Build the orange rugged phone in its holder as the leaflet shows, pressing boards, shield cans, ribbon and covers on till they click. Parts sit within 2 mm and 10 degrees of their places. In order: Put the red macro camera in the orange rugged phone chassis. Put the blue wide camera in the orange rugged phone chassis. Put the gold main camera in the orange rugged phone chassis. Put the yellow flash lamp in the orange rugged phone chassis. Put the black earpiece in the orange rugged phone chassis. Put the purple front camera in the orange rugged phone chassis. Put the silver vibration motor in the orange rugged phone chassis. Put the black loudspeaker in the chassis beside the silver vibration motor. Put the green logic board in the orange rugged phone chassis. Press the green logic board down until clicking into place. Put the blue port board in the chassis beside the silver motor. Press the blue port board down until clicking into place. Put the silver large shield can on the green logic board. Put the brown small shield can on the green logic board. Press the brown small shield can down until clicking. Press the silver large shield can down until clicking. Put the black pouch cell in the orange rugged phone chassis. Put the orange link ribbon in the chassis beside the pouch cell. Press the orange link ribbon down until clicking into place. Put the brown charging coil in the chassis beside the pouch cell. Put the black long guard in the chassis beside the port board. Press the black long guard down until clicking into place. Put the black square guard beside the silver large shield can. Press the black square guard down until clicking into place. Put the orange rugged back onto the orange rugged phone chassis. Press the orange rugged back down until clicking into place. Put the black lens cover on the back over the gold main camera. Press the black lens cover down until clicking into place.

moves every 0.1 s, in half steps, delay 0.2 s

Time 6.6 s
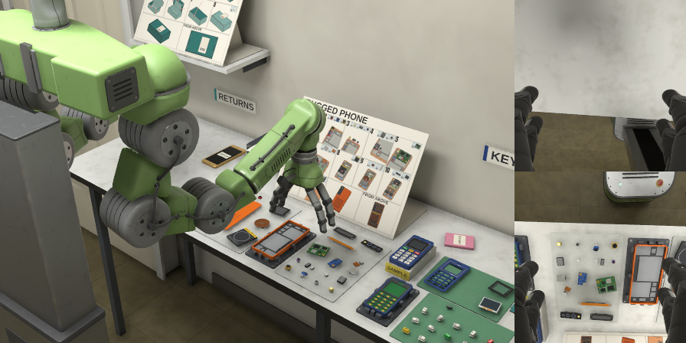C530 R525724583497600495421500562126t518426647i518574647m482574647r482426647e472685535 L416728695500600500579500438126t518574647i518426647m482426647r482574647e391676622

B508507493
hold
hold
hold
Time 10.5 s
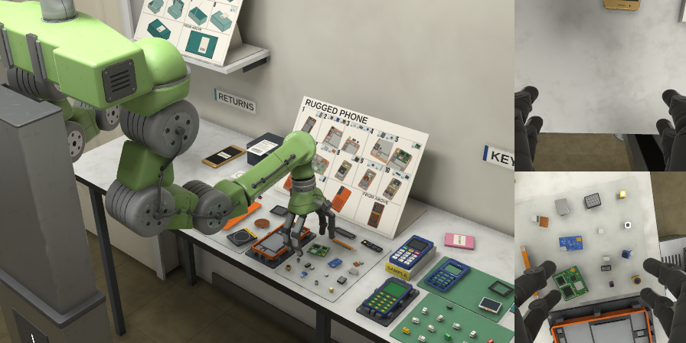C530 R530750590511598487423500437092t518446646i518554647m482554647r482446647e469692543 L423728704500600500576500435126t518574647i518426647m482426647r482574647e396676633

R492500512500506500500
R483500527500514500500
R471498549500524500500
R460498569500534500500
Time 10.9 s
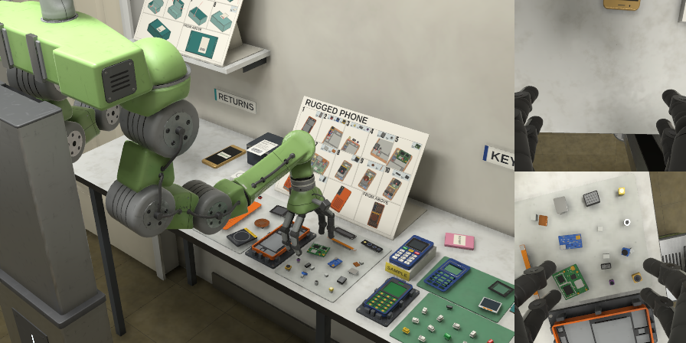C530 R529750592511598486421500439092t518446646i518554647m482554647r482446647e470692544 L423728704500600500576500435126t518574647i518426647m482426647r482574647e396676633

R448498591500546500500
R439498607500554500500
R435496614500556500500
R433496615500556500500
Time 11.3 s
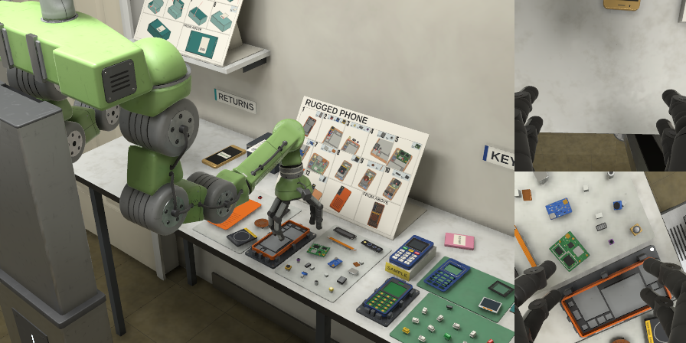C530 R520750608507598483407500463092t518446646i518554647m482554647r482446647e472692552 L423728704500600500576500435126t518574647i518426647m482426647r482574647e396676633

R435498614501558501500
R433498615501558501500
R435496614501558501500
R437496611501556501500 L500498497
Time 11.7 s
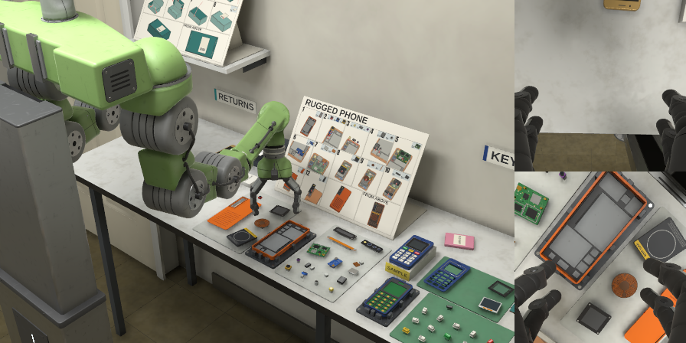C530 R507750632500598480400500503092t518446646i518554647m482554647r482446647e475689571 L423728704500600500576500435126t518574647i518426647m482426647r482574647e396676633

R444498598501550501500
R455498581501542501500
R468504558503530500500
R479510538504520501500
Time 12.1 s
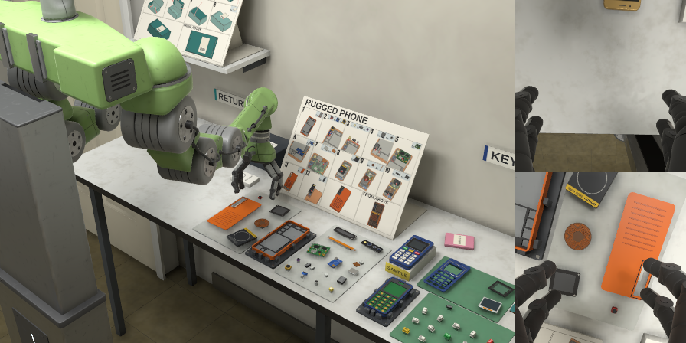C530 R494750654492598480408501539092t518446646i518554647m482554647r482446647e475681591 L423728704500600500576500435126t518574647i518426647m482426647r482574647e396676633

R491510516504510501500
R497502503
hold
hold
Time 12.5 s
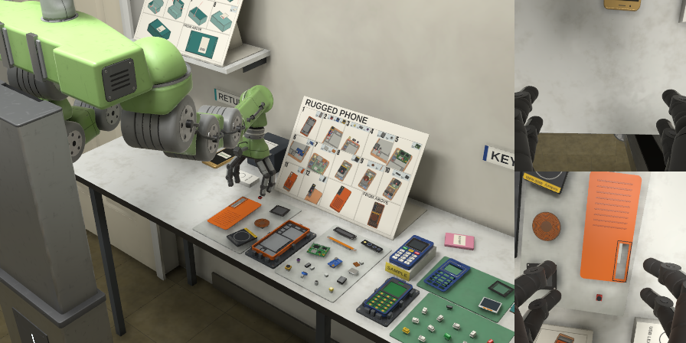C530 R490751662490598482414500551092t518446646i518554647m482554647r482446647e475673600 L423728704500600500576500435126t518574647i518426647m482426647r482574647e395676633

hold
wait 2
R501496493
hold
hold
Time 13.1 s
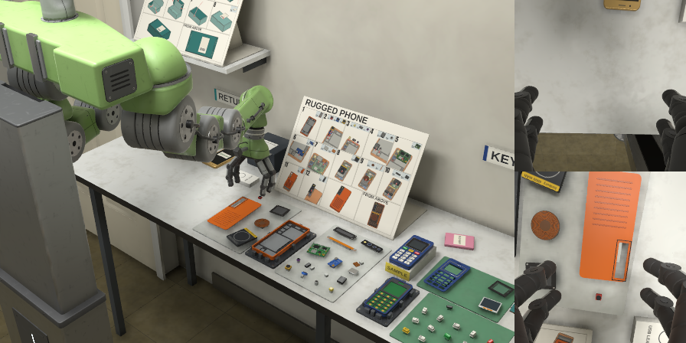C530 R490751662490598483414500551092t518446646i518554647m482554647r482446647e475673599 L423728704500600500576500435126t518574647i518426647m482426647r482574647e396676633

hold
R501498493499488501500t500505500i500497500m500497500r500503500
R504498493500474503500t500507500i500495500m500495500r500505500
R505496494502456504500i500495500m500495500r500505500
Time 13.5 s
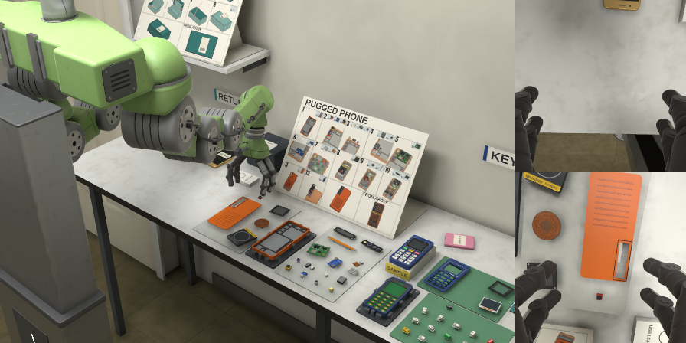C530 R490751661490598483414500551092t518446646i518554647m482554647r482446647e475674599 L423728704500600500576500435126t518574647i518426647m482426647r482574647e396676633

R507498493500442506500i500495500m500495500r500505500
R508498491500430506500i500496500m500496500r500504500
R510496490499422507500i500497500r500503500
R510496490497420506500t500502500m500498500e498480514
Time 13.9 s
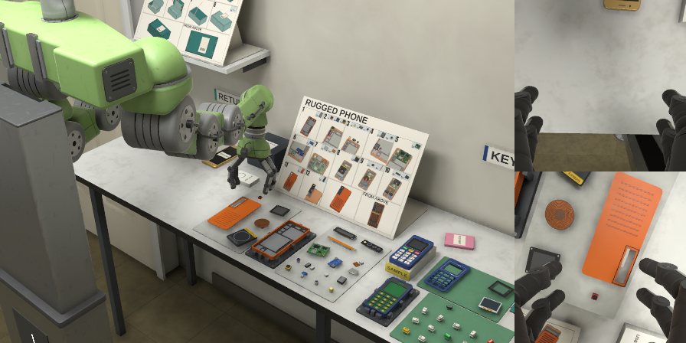C530 R491751661492598480403497524081t518452646i518549647m482549647r482451647e476670601 L423728704500600500576500435126t518574647i518426647m482426647r482574647e396676633

R511496491496420507500t500509500i500484499m500484499r500516499e493486510
R510500490495422506500t500501500i500499500m500499500r500501500e492500503
R510496490495420506500t500499500e489502500
R510496490494420503500e489508498
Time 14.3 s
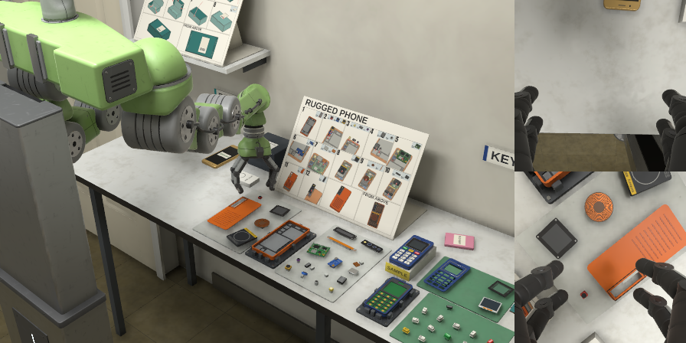C530 R494751660500597476405492469072t518455646i518543647m482543646r482457646e475667603 L423728704500600500576500435126t518574647i518426647m482426647r482574647e396676633

R508500488494420503500
R508516488493420502500
R510530490493422502500
R510536490492426500500
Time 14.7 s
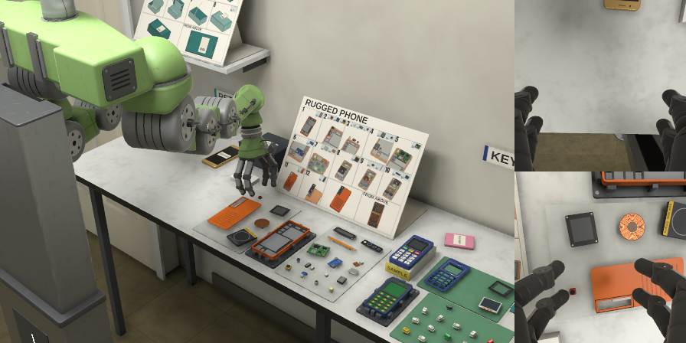C530 R496751659511596475438487423074t518455646i518545647m482545647r482455647e472669602 L423728704500600500576500435126t518574647i518426647m482426647r482574647e396675633

R507532490493432499500e485542478
R505524491496448499500
R504518490499464499500
R503512494499482499500
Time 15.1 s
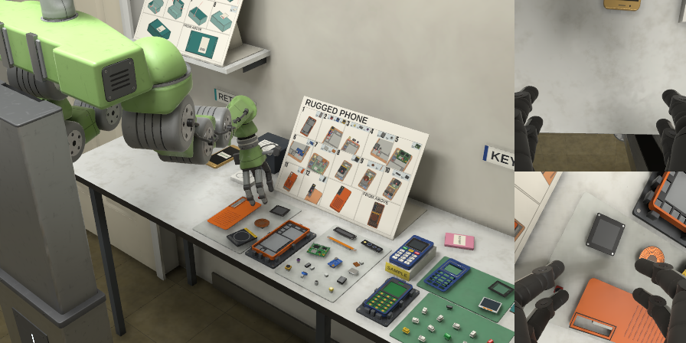C530 R498758658523595478486481403074t518455646i518545647m482545647r482455647e469674599 L423728704500600500576500435126t518574647i518426647m482426647r482574647e396676633

R501510496500494500500
R503504503
R506502503
R507498504
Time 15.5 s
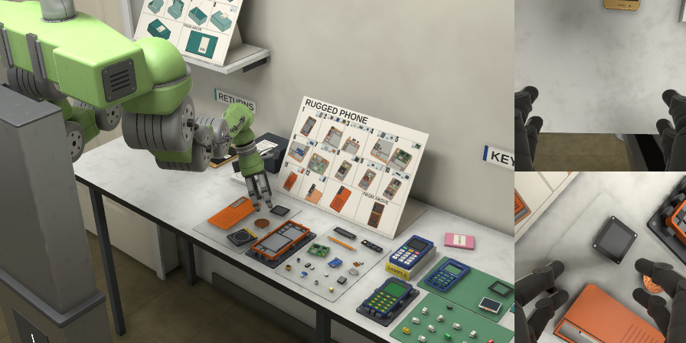C530 R499761658527594481502480402074t518455646i518545647m482545647r482455647e468678597 L423728704500600500576500435126t518574647i518426647m482426647r482574647e396676633

R506498503
R503494500
R500488494r500499500
R498482493
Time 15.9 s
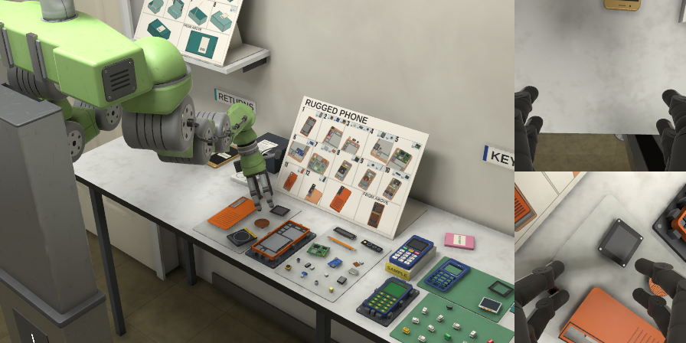C530 R500762659527595481502480402074t518455646i518545647m482545647r482456646e469675600 L423728704500600500576500435126t518574647i518426647m482426647r482574647e396676633

R498476493
R500472494
R500472494
R501480496
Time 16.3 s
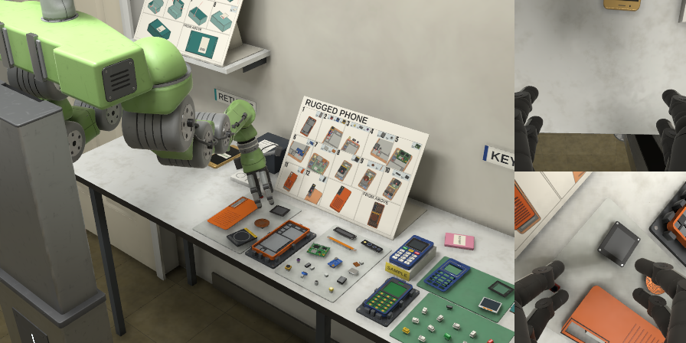C530 R500759659527595481502480402074t518455646i518545647m482545647r482455646e469676598 L423728704500600500576500435126t518574647i518426647m482426647r482574647e396676633

hold
hold
hold
hold
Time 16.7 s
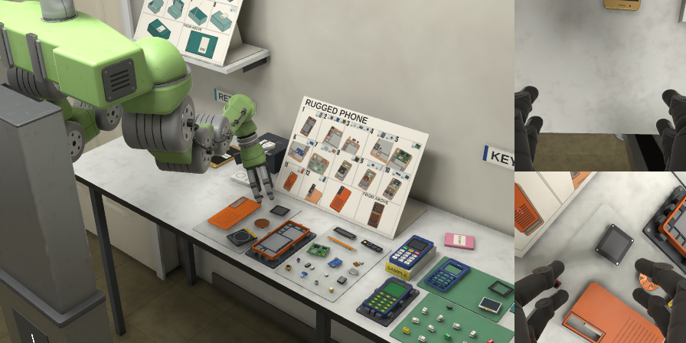C530 R500755659527595481502480402074t518455646i518545647m482545647r482455646e469676597 L423728704500600500576500435126t518574647i518426647m482426647r482574647e396676633

R500492497500496500500t500506495i500494494m500494494r500506494
R499488499503492500500t500510489i500489486m500489486r500511486
R497490503503488500500t500513485i500488485m500488485r500512485
R499496504503484503500t500510489i500490490m500490490r500511490
R500498511504478504500t500507495i500490496m500490496r500511496
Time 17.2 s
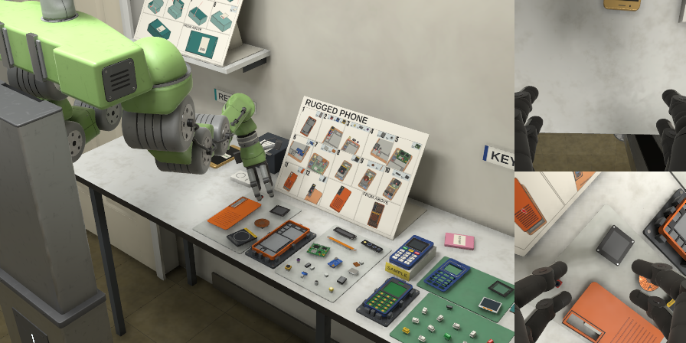C530 R500754660527595483504481402061t518461641i518538641m482538641r482462640e468677596 L423728704500600500576500435126t518574647i518426647m482426647r482574647e396676633

R500500511506474503500i500490499m500490499r500510499
R500498514506474503500t500503500i500488500m500488500r500512500
R500498514506474505500t500505500i500489500m500489500r500511500
R500496514506472505500t500507500i500495500m500495500r500505500
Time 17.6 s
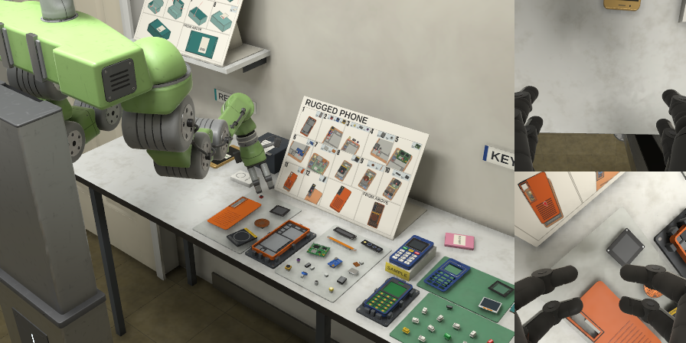C530 R500754662527596489519483403037t518472631i518525631m482525631r482476631e468678595 L423728704500600500576500435126t518574647i518426647m482426647r482574647e396676633

R502498513506472505500t500511500i500496500m500496500r500504500
R502498513506472505500t500502499i500495498m500495498r500505498
R500498514506472505500t500509494i500481489m500481489r500519489
R499498513504474504500t500502500i500499500m500499500r500501500
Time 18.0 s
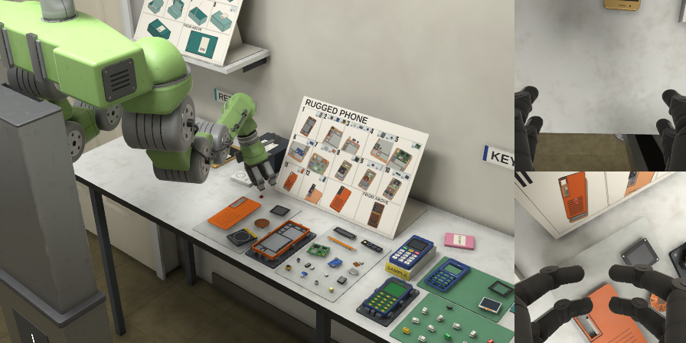C530 R500754666525597498538488408020t518480631i518516631m482516631r482484631e468680593 L423728704500600500576500435126t518574647i518426647m482426647r482574647e396676633

R500498514504474504500t500504502r500495503
R500498514504472507500t500501503m500507504
R500500514504472507500
R503512514504474507500
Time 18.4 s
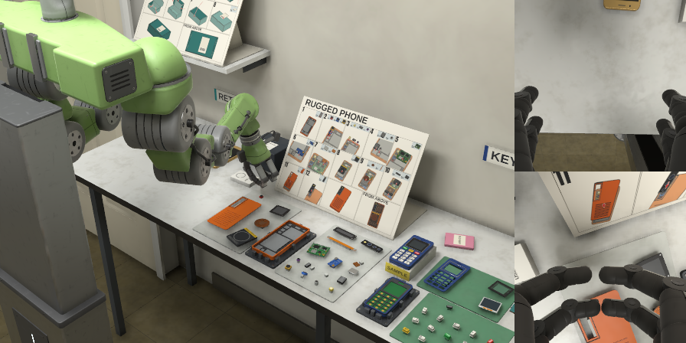C530 R500754670522597505556492417008t518485630i518509629m482510629r482490629e469680592 L423728704500600500576500435126t518574647i518426647m482426647r482574647e396676633

R502528513503474506500
R500534511503476506500
R500530508503482506500
R500524506502488504500
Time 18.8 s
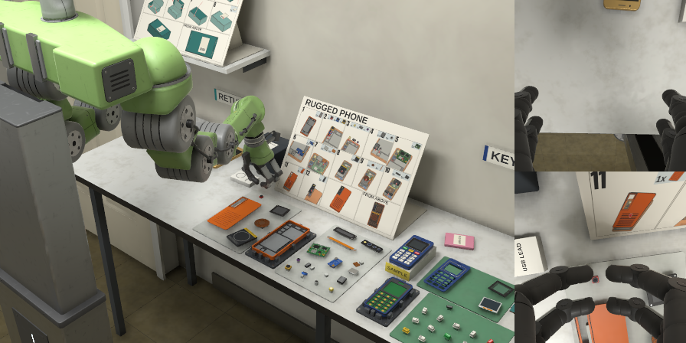C530 R500757674515598511571497430011t518486631i518513630m482513630r482486631e472680593 L423728704500600500576500435126t518574647i518426647m482426647r482574647e396676633

R500516503501490501500
R500508500
R501502496501498501500
hold
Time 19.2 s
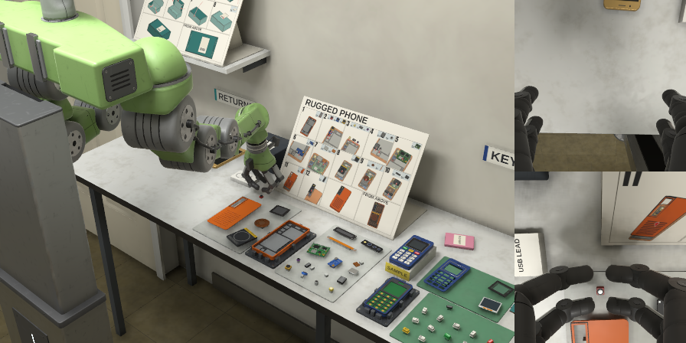C530 R500763676511598513578499438011t518486631i518513630m482514630r482486631e473677596 L423728704500600500576500435126t518574647i518426647m482426647r482574647e396676633

R500496494
hold
hold
hold
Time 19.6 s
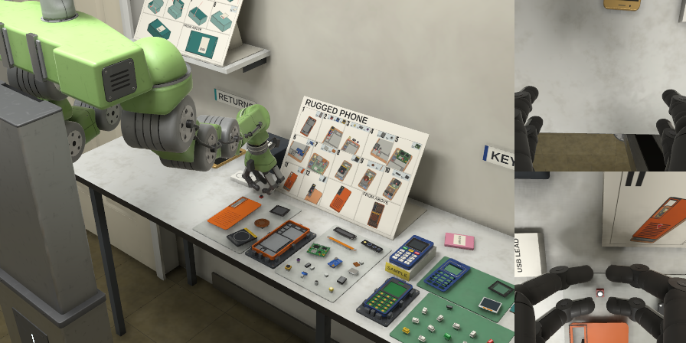C530 R501763676511598514579500438011t518486631i518513630m482514630r482486631e474677596 L423728704500600500576500435126t518574647i518426647m482426647r482574647e396676633

R498506496500496500500
R497512497500490500500
R497516497
R500514497
R500512494
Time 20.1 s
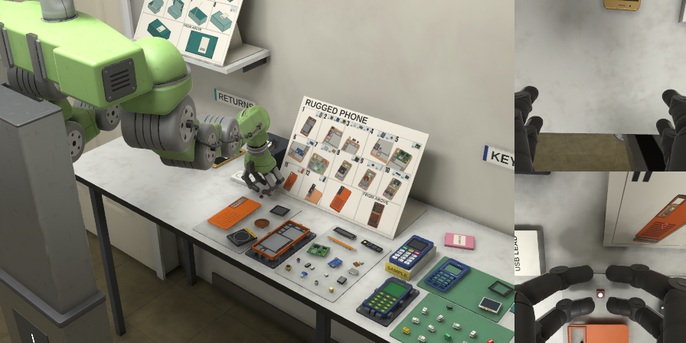C530 R500765676510599514581500441011t518486631i518513630m482514630r482486631e474677597 L423728704500600500576500435126t518574647i518426647m482426647r482574647e396676633

R500506494t500504500i500497500m500497500r500503500
R498502496t500506500i500495500m500495500r500505500
Rt500506500r500505500
Rt500504500i500495500m500495500r500505500
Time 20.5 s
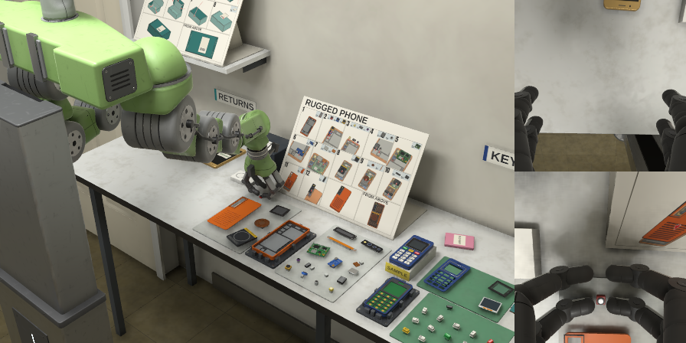C530 R500768676510599514581500442010t518487631i518513630m482513630r482487631e474675599 L423728704500600500576500435126t518574647i518426647m482426647r482574647e396676633

Rt500504500i500495500m500499500r500501500
Rt500499499i500499499m500498498r500503498
Rt500501497i500497497m500495496r500506496
Rt500500498i500498498m500496497r500504497
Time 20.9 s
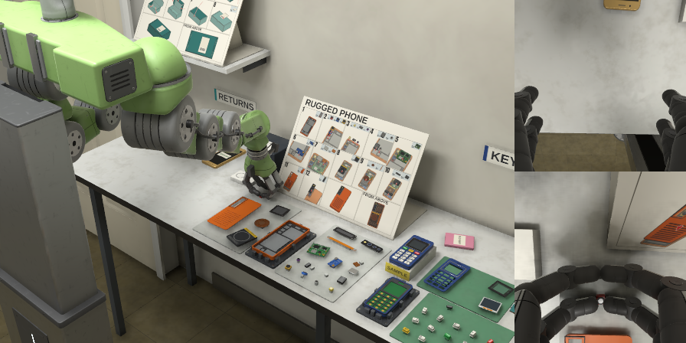C530 R500768677510599514581500442000t518494631i518507631m482510632r482490632e475675599 L423728704500600500576500435126t518574647i518426647m482426647r482574647e396676633

Rt500502498i500496497m500493496r500507496
Rt500501500i500499500m500496498r500504498
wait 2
R500488494
R500478492500502500500t500500499i500499499
R504470479500512500500
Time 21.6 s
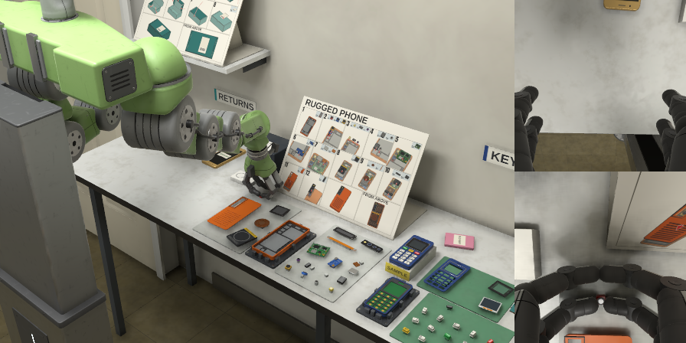C530 R500768676510599514581500442000t518493630i518507630m482511631r482490631e475675599 L423728704500600500576500435126t518574647i518426647m482426647r482574647e396676633

R507466463500526503500
R513470439500546506500t500502499i500498499m500494497r500505497
R518478419500564508500t500504498i500495497m500491495r500508495
R524490402502576510500i500494497m500490495r500509495
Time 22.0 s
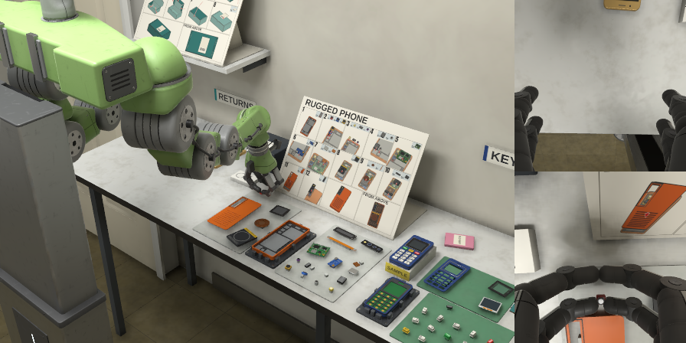C530 R501762672511599513573501432000t518492629i518506629m482511631r482490631e473680593 L423728704500600500576500435126t518574647i518426647m482426647r482574647e396676633

R526496396502582510500t500500501i500499500m500496498r500504498
R528500394505586510500t500500501
R526500396506586508500
R528502394506586508500t500501499
